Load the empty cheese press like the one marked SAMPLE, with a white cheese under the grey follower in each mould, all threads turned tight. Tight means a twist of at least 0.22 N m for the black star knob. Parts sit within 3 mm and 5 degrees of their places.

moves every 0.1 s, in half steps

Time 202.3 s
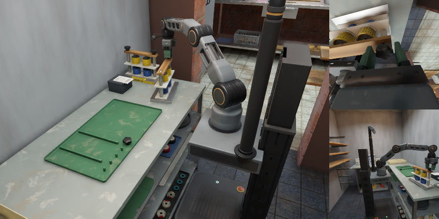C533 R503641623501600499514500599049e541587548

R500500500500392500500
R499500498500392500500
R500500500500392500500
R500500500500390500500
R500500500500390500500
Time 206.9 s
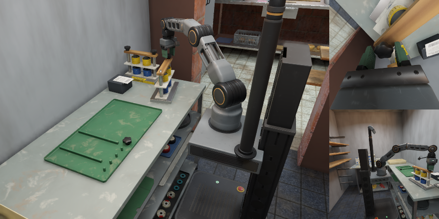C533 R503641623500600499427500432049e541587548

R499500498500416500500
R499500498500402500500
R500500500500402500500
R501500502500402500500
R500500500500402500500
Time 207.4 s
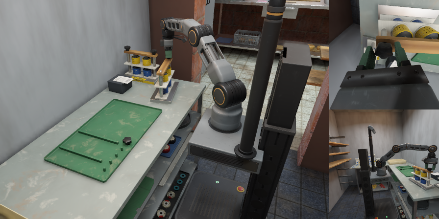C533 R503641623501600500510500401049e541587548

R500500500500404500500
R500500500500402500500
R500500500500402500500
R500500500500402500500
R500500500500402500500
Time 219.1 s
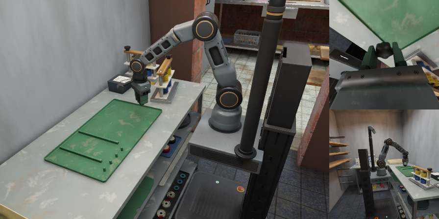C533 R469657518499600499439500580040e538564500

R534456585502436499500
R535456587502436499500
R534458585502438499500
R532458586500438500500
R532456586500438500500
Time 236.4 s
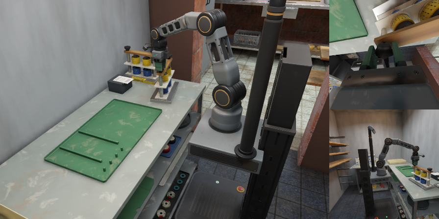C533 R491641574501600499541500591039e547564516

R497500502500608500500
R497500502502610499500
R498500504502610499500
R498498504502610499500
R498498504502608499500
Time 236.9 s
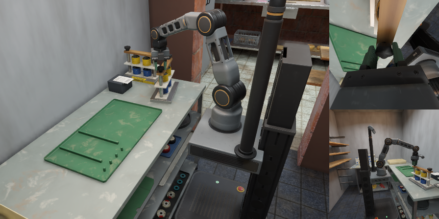C533 R491641574500600499600500501039e546564516

R498498504502608499500
R499498503502610499500
R499498503502610499500
R499498503500610500500
R499498503500608500500
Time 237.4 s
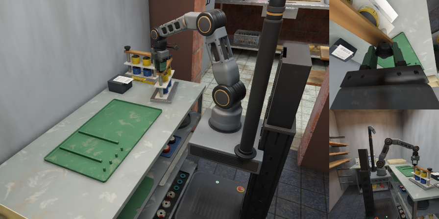C533 R491641574501600500561499421039e546564516

R499498503500608500500
R499498503500610500500
R501498502499610498500
R501498502499602498510
R501498502500564500500
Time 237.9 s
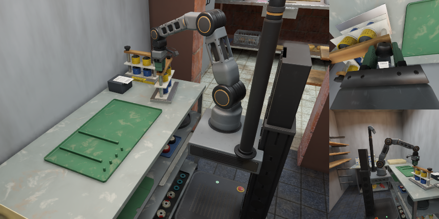C533 R491641574501600499455499410039e546564516

R500498500500522500500
R500498500500504500500
hold
hold
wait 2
R500500500500454500500
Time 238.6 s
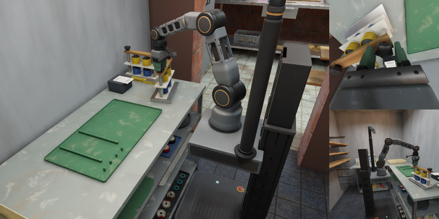C533 R491641574500600499446500416049e546564516

R500500500500408500500
R500500500500392500500
R500500500500392500500
R500500500500392500500
R500500500500390500500
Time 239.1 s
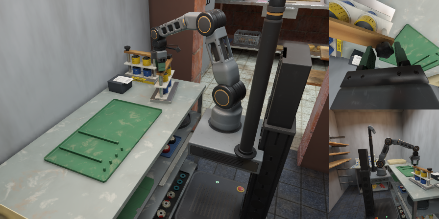C533 R491641574501600500528499404049e546564516

R500500500498390501500
R500500500498392501500
R500500500501392502500
R500500500501390502500
R500500500500390500500
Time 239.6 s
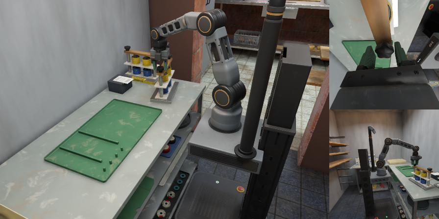C533 R491641574500600500599500486049e547564516

R498500501500392500500
R500500500500392500500
R500500500500392500500
R500500500500392500500
R500500500500390500500
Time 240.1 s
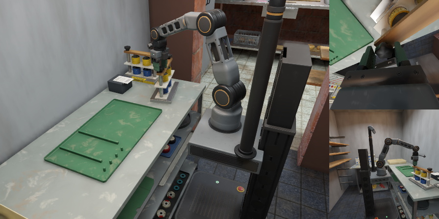C533 R491641574500600500563500578049e546564516

R500500500500390500500
R500500500500392500500
R500500500500392500500
R500500500500390500500
R500500500500392500500
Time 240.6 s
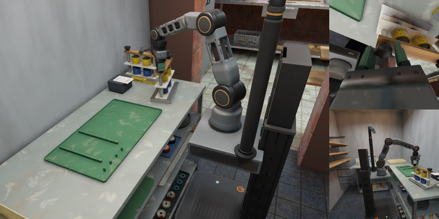C533 R491641574500600500465500594049e546564516

R500500500500392500500
R500498500500392500500
R500498500498390501500
R500500500498390501500
R501500502500390500500
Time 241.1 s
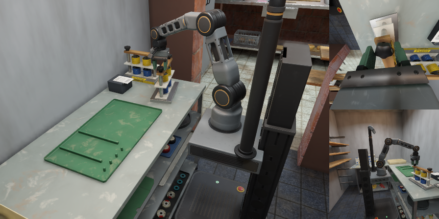C533 R491641574500600499401501517049e546564516

R500500500501392502500
R500500500501400502486
R500502500500438500500
R500502500500486500500
R500502500500544500500
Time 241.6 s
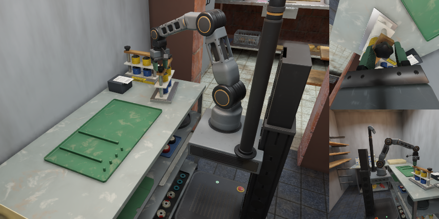C533 R491641574501600499412500453048e546564516

R500500500500588500500
R500500500500606500500
R499500498500608500500
R497500499500610500500
R497500499500610500500
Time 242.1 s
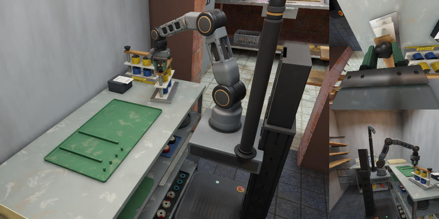C533 R491641574500600499410500543039e546564516

R497500499500608500500
R497500499499608498500
R497500499499608498500
R496500500500610500500
R496498500500608500500
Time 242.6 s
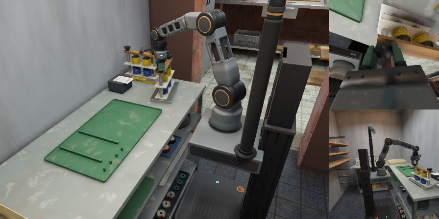C533 R491641574501600499481501598038e546564516

R497498502500608500500
R497498502500608500500
R497498502501610502500
R497498502501610502500
R498498504500610500500
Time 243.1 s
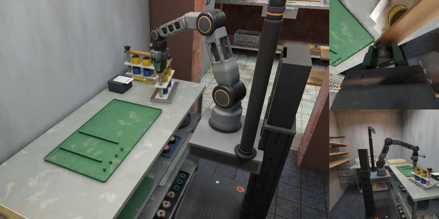C533 R491641574500600499581500559038e546564516

R498498504502608499500
R498498504502608499500
R499498503502610499500
R499498503500608500500
R499498503500608500500
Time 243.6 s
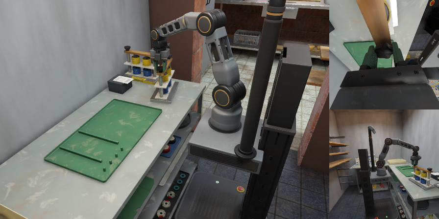C533 R491641574501600499592499461038e546564516

R499498503502608499500
R499498503502608499500
R499498503500610500500
R499498503500610500500
R499498503500608500500
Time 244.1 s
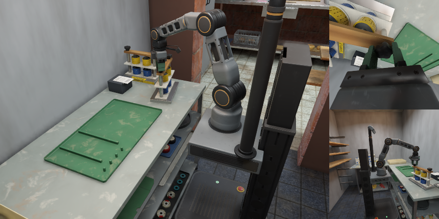C533 R491641574501600499513499401038e546564516

R499498503500608500500
R499498503500602500511
R499498503500564500500
R498498501500522500500
hold
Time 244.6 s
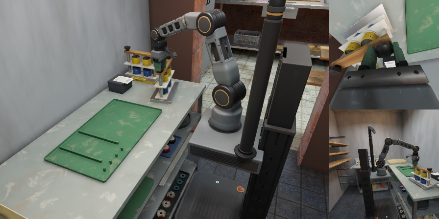C533 R491641574500600499446500416047e546564516

hold
hold
hold
hold
R500500500500456500500
R500500500500412500500
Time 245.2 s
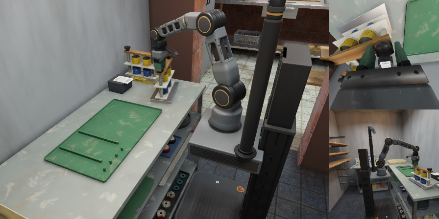C533 R491641574500600499468499405049e546564516

R500500500500398500500
R500500500500398500500
R500498500500396500500
R500498500500396500500
R500500500500396500500
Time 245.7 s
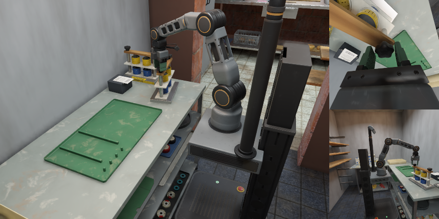C533 R491641574501600500560499420049e546564516

R500500500500396500500
R500500500498396501500
R500500500498396501500
R500500500500398500500
R500500500500396500500
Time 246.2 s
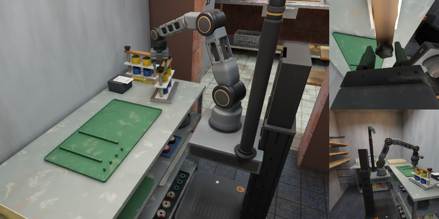C533 R491641574501600500600499496049e546564516

R500500500500396500500
R501500502500396500500
R500500500498396501500
R500500500498404501500
R500500500500440500500
